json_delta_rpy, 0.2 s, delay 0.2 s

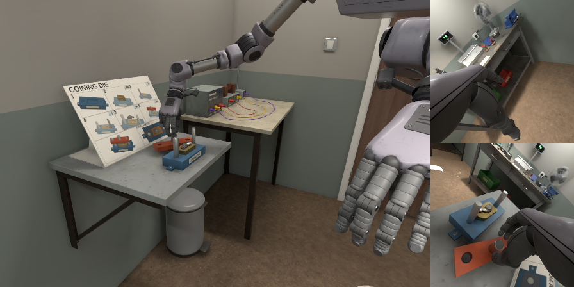R 415 -528 74, 0 0 -100, 73 69 0, 39, tips 15 20 125, 23 74 125, 5 74 125, -11 40 66, -27 38 59. L 550 274 233, 0 0 -100, -100 0 0, 96, tips 15 12 123, 26 -105 124, 5 -106 125, -16 -106 122, -40 -102 103. Base. Camera 871 368 417, -56 -75 -36, -81 58 4

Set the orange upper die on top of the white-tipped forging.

{"right": {"position": {"x": -0.5, "y": 0.0, "z": -7.0}, "grip": 0.25, "thumb": {"thumb_x": 0.1, "thumb_y": 2.9, "thumb_z": 0.0}, "index": {"index_x": -0.3, "index_y": -3.2, "index_z": 0.0}, "middle": {"middle_x": 0.0, "middle_y": -2.9, "middle_z": 0.0}}}
